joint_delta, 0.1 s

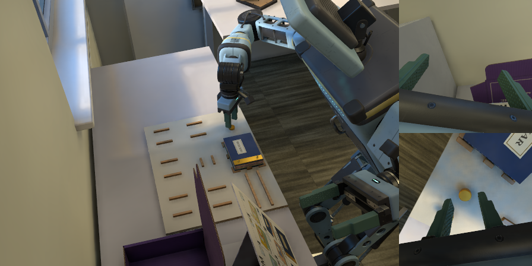R joints 96 68 -77 132 -102 90 -75, 377 -291 835, -1 -1 -100, 67 74 -1, 40. L joints 49 64 42 136 -120 82 1, 430 464 1247, 99 7 -8, 3 -90 -44, 110. Torso joints 375. Base. Camera 693 872 1855, -12 -74 -66, -97 23 -8

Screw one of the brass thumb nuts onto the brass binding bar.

R490500479493476478498500 L499499500500499500500500 B500500500
